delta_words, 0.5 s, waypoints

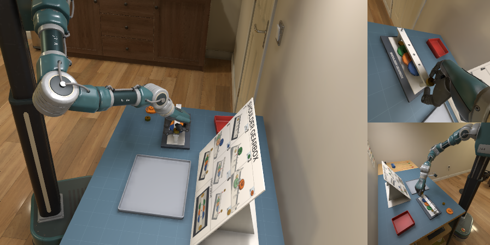R 22 741 1005, -1 100 -1, 85 1 53, 17, tips 16 24 106, 17 69 108, 7 43 74, -10 40 65, -21 39 58. Base. Camera 801, 4 57 82, 100 -7 0

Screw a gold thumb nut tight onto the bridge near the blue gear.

R right 3 up 2 near 1 tipaway 1 ccw 42 open 1t500500500i500500500m500500500r500500501l500500501 B500499500
